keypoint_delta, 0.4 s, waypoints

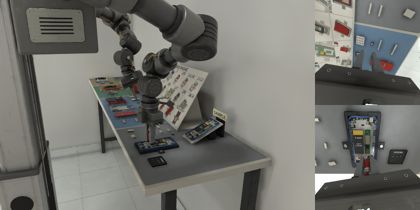R -29 387 830, 0 100 0, 56 0 -83, 15. L -95 297 1141, 32 94 15, -90 35 -26, 22. Base. Camera 430, 0 29 96, 100 0 0

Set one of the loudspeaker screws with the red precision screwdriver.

R500499500503500483498500517 L500500500 B500500500
